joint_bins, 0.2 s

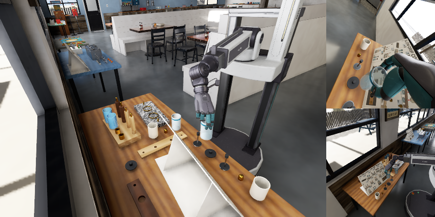R joints -2 83 49 31 -60 -58, 634 115 202, 0 0 -100, 64 76 0, 48, tips 15 16 122, 24 80 123, 6 77 123, -8 28 65, -17 31 57. Torso joints 707. Base. Camera 1213 423 683, -60 -60 -53, -69 72 -4

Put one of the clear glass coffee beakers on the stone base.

147 128 125 134 119 110 90 128 128 128 128 128 128 128 128 128 128 128 128 128 128 128 128 128 128 128
